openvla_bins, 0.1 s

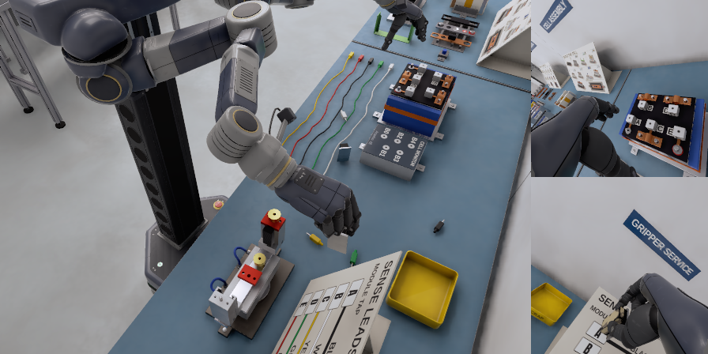R 125 86 700, 35 73 58, 81 7 -58, 9, tips 15 30 124, 15 63 125, 7 45 63, -10 42 56, -22 42 51. L 397 -388 1201, 8 67 74, -95 27 -15, 96, tips 15 12 123, 21 -106 124, 4 -106 125, -13 -107 122, -28 -104 102. Base. Camera 902, -1 -64 -76

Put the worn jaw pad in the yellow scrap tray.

146 123 127 128 128 128 0 128 128 128 128 128 128 128 128 128 128 128 128 128 128 128 128 128 128 128 128 128 255 128 128 128 128 128 128 128 128 128 128 128 128 128 128 128 128 128 128
